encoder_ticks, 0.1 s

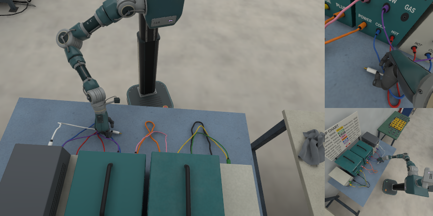R joints -4 63 -16 99 43 -38 52, 493 -374 33, 10 27 -96, 93 -36 0, 14, tips 17 26 106, 17 67 108, 7 44 74, -10 40 66, -21 39 60. Torso joints 784. Base. Camera 973 -333 1108, -44 21 -87, 31 95 8
2002,2767,1865,3174,2537,1611,2639,14,17,26,106,17,67,108,7,44,74,-10,40,66,-21,39,60,784,0,0,2048

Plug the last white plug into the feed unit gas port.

2003,2721,1864,3155,2479,1610,2662,14,17,26,106,17,67,108,7,44,74,-10,40,65,-21,39,60,784,0,0,2048
